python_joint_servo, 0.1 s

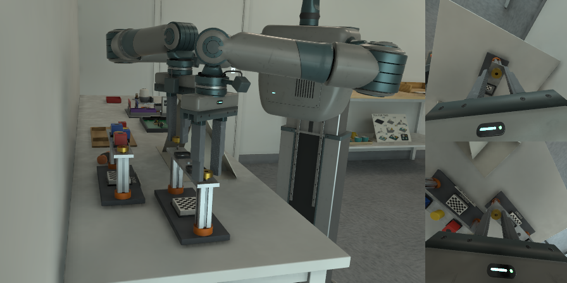R joints 90 32 -83 110 -88 96 -106, 560 -123 169, 0 0 -100, -6 100 0, 29. L joints 89 18 -84 74 -93 95 141, 708 80 154, 0 0 -100, 100 -8 0, 47. Torso joints 693. Base. Camera 1401 563 427, -80 -55 -24, -57 82 5
right.servo_j([1.565, 0.566, -1.447, 1.914, -1.538, 1.683, -1.848])
right.gripper.move(0.029)
left.servo_j([1.557, 0.311, -1.467, 1.291, -1.615, 1.661, 2.463])
left.gripper.move(0.047)
torso.move(0.693)
base.move(0.000, 0.000, 0.000)

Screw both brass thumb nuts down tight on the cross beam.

right.servo_j([1.556, 0.568, -1.451, 1.917, -1.548, 1.677, -1.848])
right.gripper.move(0.019)
